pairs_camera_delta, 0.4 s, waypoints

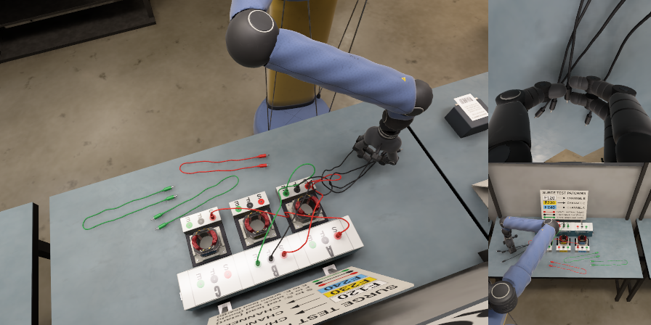R 455 -19 1074, 10 42 90, -82 -48 31, 4, tips 0 -17 158, 15 8 160, -15 11 160. Base. Camera 992, -5 -46 -89

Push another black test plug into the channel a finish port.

position x=-1 y=-6 z=-12 rotation rx=+0.1 ry=-0.1 rz=+0.0 grip=-4 thumb thumb_x=+0 thumb_y=+6 thumb_z=-2 index index_x=+0 index_y=-5 index_z=-3 middle middle_x=+0 middle_y=-6 middle_z=-3 | base forward=+0 left=+0 turn_left=+0.0
